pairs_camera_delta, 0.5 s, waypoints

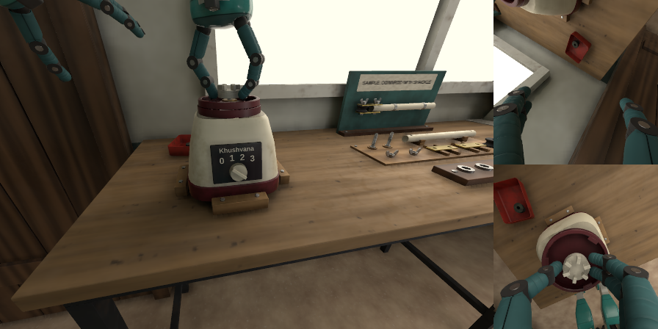R -31 -127 325, 5 88 48, 98 5 -20, 38, tips 0 -28 145, 12 27 146, -12 27 146. L -257 -199 330, 16 27 95, -82 58 -3, 126, tips 0 75 145, 12 -74 147, -12 -74 146. Base. Head 4 27. Camera 205, 0 -89 -45

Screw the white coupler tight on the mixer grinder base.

R: position x=+0 y=+0 z=-1 rotation rx=-0.7 ry=-34.5 rz=-16.8 grip=+3 thumb thumb_x=+0 thumb_y=-2 thumb_z=+0 index index_x=+0 index_y=+2 index_z=+1 middle middle_x=+0 middle_y=+2 middle_z=+0 | L: position x=+0 y=+0 z=+0 thumb thumb_x=+0 thumb_y=-1 thumb_z=+0 index index_x=+0 index_y=+0 index_z=+0 middle middle_x=+0 middle_y=+0 middle_z=+0 | base forward=+0 left=+0 turn_left=+0.0 | head pan=+0.2 tilt=-0.2
